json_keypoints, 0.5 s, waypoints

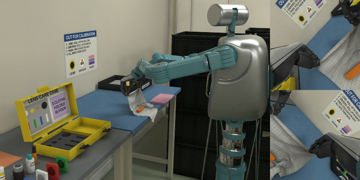R 631 -102 947, 8 1 -100, 99 10 8, 0, tips 17 54 119, 26 47 123, 4 55 125. L 632 100 947, 8 -1 -100, -99 11 -8, 0, tips 16 -41 125, 22 -52 126, 6 -48 126. Base. Camera -137 1763 1462, 38 -89 -26, -92 -40 1
{"right": {"points": [621.8, -102.7, 1066.8, 621.6, -102.7, 946.4, 641.4, -100.6, 948.0], "thumb": [16.9, 53.5, 119.4], "index": [26.1, 47.1, 123.4], "middle": [3.6, 54.9, 124.7]}, "left": {"points": [622.0, 100.6, 1067.0, 622.0, 100.6, 946.5, 641.8, 98.4, 948.2], "thumb": [15.8, -41.3, 124.8], "index": [21.7, -52.0, 126.1], "middle": [5.5, -48.3, 126.0]}, "base": [0.0, 0.0, 0.000]}

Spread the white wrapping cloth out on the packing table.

{"right": {"points": [633.8, -100.5, 1048.5, 630.3, -100.7, 928.1, 650.1, -98.6, 929.2], "thumb": [18.2, 66.2, 112.1], "index": [19.9, 36.8, 118.1], "middle": [4.4, 47.1, 120.8]}, "left": {"points": [634.0, 99.4, 1048.3, 630.3, 100.0, 928.0, 650.2, 97.9, 929.0], "thumb": [19.1, -71.7, 110.3], "index": [18.9, -30.8, 116.1], "middle": [4.9, -36.9, 119.3]}, "base": [0.0, -0.1, 0.000]}
